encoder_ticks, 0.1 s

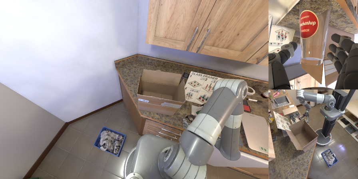R joints 22 71 -39 124 58 124 45, 424 -183 1025, 69 55 -47, -63 78 -1, 89, tips 0 -57 176, 30 56 178, 0 55 178, -30 55 178. Torso joints 989. Base. Camera 11 178 1849, 57 17 -81, 29 -96 0
2298,2858,1599,3457,2707,3461,2556,89,0,-57,176,30,56,178,0,55,178,-30,55,178,989,0,0,2048

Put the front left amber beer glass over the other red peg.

2154,2787,1504,3525,2820,3279,2742,90,0,-58,176,30,56,178,0,56,178,-30,55,178,988,0,0,2048
